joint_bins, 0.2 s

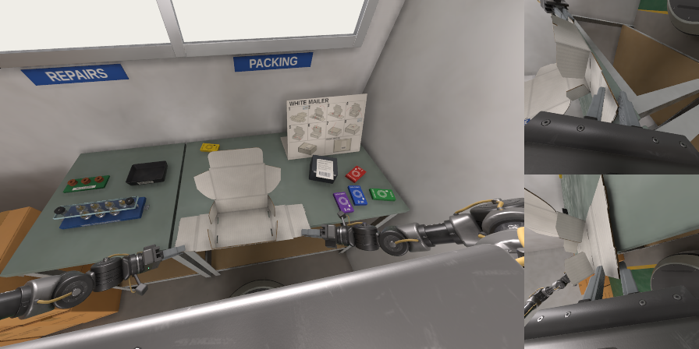R joints 35 63 -107 107 18 10 -64, 336 -230 13, 38 80 -47, -2 -50 -87, 27. L joints 41 64 -109 101 13 19 -62, 357 259 13, 30 -83 -47, 2 50 -87, 24. Torso joints 804. Base. Head -10 52. Camera 125 -13 713, 60 -11 -79, -18 -98 0

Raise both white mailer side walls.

131 131 129 135 125 124 129 15 131 131 129 135 124 125 128 17 128 128 128 128 128 128
